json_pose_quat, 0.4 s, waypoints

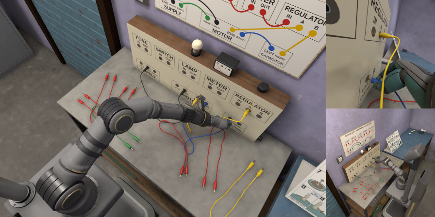R 655 -256 876, 63 -21 -75, -2 -97 26, 1, tips 12 30 104, 13 49 105, 5 37 53. Base. Camera 144 -317 1739, 39 32 -86, 63 -78 0
{"arm": {"position": [0.655, -0.256, 0.876], "rotation": [0.126, 0.934, 0.036, 0.332], "gripper": 0.001, "thumb": [0.012, 0.030, 0.104], "index": [0.013, 0.049, 0.105], "middle": [0.005, 0.037, 0.053]}, "base": [0.000, 0.000, 0.000]}

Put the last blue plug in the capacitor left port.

{"arm": {"position": [0.658, -0.254, 0.876], "rotation": [0.126, 0.934, 0.036, 0.333], "gripper": 0.000, "thumb": [0.014, 0.044, 0.099], "index": [0.016, 0.033, 0.099], "middle": [0.005, 0.037, 0.052]}}
